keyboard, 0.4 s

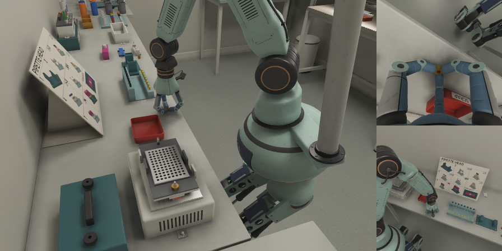R -80 581 900, 0 100 0, 34 0 -94, 12, tips 0 -16 131, 11 7 131, -12 7 131. Base. Camera 587, 0 59 81, 100 0 0

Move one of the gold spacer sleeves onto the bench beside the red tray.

> f6 x12
